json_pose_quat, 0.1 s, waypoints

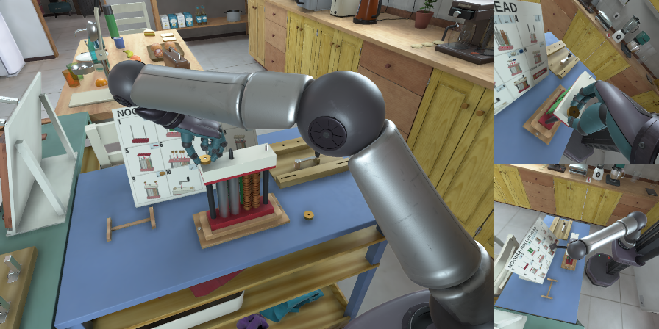R 534 279 248, 1 0 -100, 15 -99 0, 20, tips 15 28 124, 23 63 126, 6 63 125, -10 43 56, -22 42 50. Base. Camera -16 361 645, 75 -25 -61, -34 -94 -3
{"arm": {"position": [0.534, 0.279, 0.248], "rotation": [0.000, 0.997, 0.074, 0.003], "gripper": 0.020, "thumb": [0.015, 0.028, 0.124], "index": [0.023, 0.063, 0.126], "middle": [0.006, 0.063, 0.125], "ring": [-0.010, 0.043, 0.056], "little": [-0.022, 0.042, 0.050]}, "base": [0.000, 0.000, 0.000]}

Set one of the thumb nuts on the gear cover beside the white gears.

{"arm": {"position": [0.534, 0.279, 0.247], "rotation": [0.002, 0.997, 0.076, -0.002], "gripper": 0.005, "thumb": [0.018, 0.050, 0.117], "index": [0.021, 0.051, 0.122], "middle": [0.006, 0.058, 0.123], "little": [-0.021, 0.041, 0.051]}}
